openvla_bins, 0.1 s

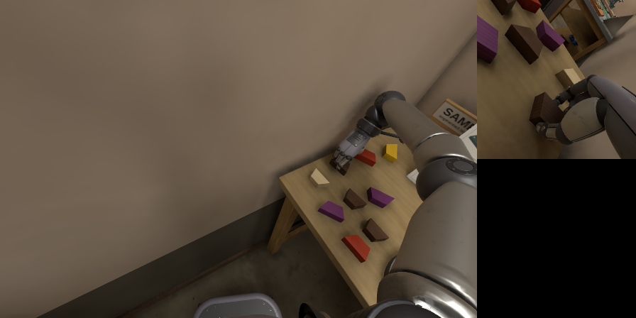R 319 16 689, 1 58 82, -82 47 -33, 16, tips 13 20 105, 13 59 105, 6 37 60, -8 34 53. Base. Head -6 54. Camera 1441, 0 -58 -81

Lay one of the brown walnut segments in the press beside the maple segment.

128 128 128 128 128 128 2 128 129 128 128 128 128 128 128 128 128 128 127 128 128 128 128 128
